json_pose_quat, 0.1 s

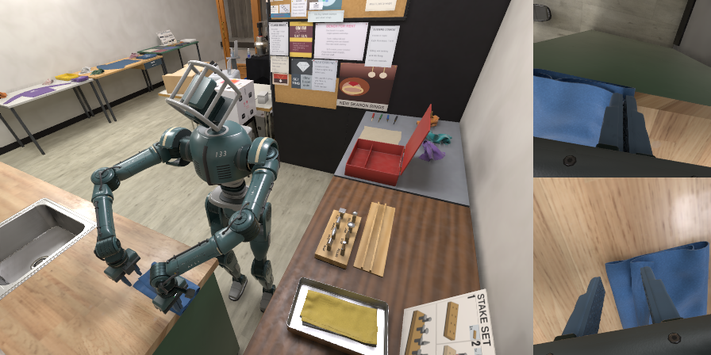R 526 -188 107, -5 0 -100, -99 13 5, 40. L 560 47 92, 1 -1 -100, 99 -14 1, 2. Base. Camera 847 563 1005, -73 -32 -61, -35 93 -7
{"right": {"position": [0.526, -0.188, 0.107], "rotation": [0.016, 0.658, -0.753, -0.017], "gripper": 0.040}, "left": {"position": [0.560, 0.047, 0.092], "rotation": [0.006, 0.753, 0.658, -0.001], "gripper": 0.002}, "base": [0.000, 0.000, 0.000]}

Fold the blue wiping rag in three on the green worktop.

{"right": {"position": [0.529, -0.190, 0.118], "rotation": [0.009, 0.658, -0.753, -0.012]}, "left": {"gripper": 0.000}}
